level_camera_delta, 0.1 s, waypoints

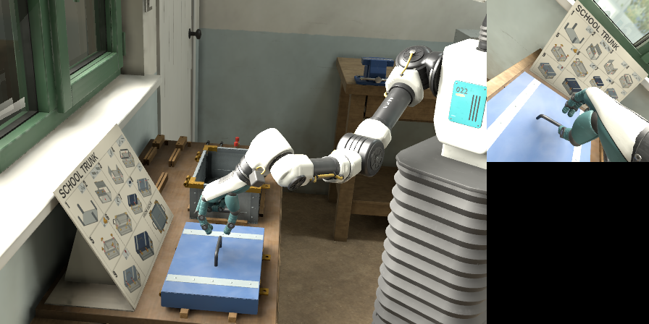R -30 619 1105, -1 100 1, -99 -1 11, 25, tips 15 27 125, 23 66 125, 6 67 125, -10 40 66, -21 39 59. Base. Camera 765, 2 38 92, 100 -4 0

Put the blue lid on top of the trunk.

R500500496499499499499t500500500i500500500m500500500r500500500l500500500 B500500500
